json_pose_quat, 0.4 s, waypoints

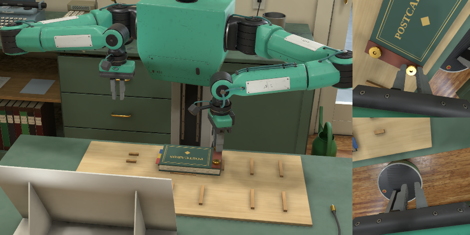R 381 -141 154, -1 0 -100, 18 -98 0, 15. L 441 220 57, 0 0 -100, -88 -47 0, 21. Base. Camera 1910 500 915, -86 -24 -45, -28 96 2
{"right": {"position": [0.381, -0.141, 0.154], "rotation": [0.001, 0.996, 0.089, -0.003], "gripper": 0.015}, "left": {"position": [0.441, 0.220, 0.057], "rotation": [0.001, 0.857, -0.515, 0.001], "gripper": 0.021}, "base": [0.000, 0.000, 0.000]}

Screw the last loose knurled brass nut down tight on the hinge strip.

{"right": {"rotation": [0.000, 0.996, 0.089, -0.003]}, "left": {"position": [0.441, 0.221, 0.057], "rotation": [0.001, 0.977, -0.215, 0.000], "gripper": 0.031}}
